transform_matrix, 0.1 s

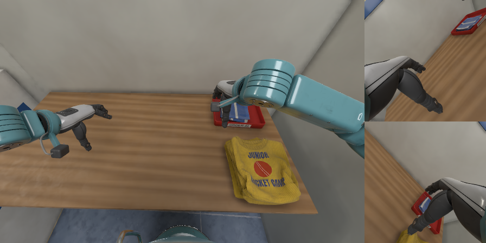R 476 -123 241, 11 1 -99, 99 9 11, 96, tips 15 -12 123, 21 106 124, 4 106 126. L 416 266 204, 16 -5 -99, -95 26 -17, 96, tips 15 12 123, 21 -103 125, 4 -106 125. Base. Head 0 50. Camera 138 0 580, 64 0 -77, 0 -100 0
right matrix: -0.089 0.990 0.106 0.476 0.996 0.088 0.012 -0.123 0.003 0.107 -0.994 0.241; gripper: 0.096; thumb: 0.015 -0.012 0.123; index: 0.021 0.106 0.124; middle: 0.004 0.106 0.126
left matrix: -0.260 -0.952 0.164 0.416 -0.966 0.255 -0.046 0.266 0.002 -0.170 -0.985 0.204; gripper: 0.096; thumb: 0.015 0.012 0.123; index: 0.021 -0.103 0.125; middle: 0.004 -0.106 0.125
base: 0.000 0.000 0.000
head: 0.000 0.873

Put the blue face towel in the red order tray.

right matrix: -0.158 0.979 0.131 0.461 0.987 0.157 0.020 -0.094 -0.001 0.133 -0.991 0.243; thumb: 0.015 -0.012 0.124; index: 0.021 0.105 0.124; middle: 0.004 0.107 0.126
left matrix: -0.259 -0.952 0.164 0.414 -0.966 0.255 -0.046 0.266 0.002 -0.170 -0.985 0.209; index: 0.021 -0.106 0.124
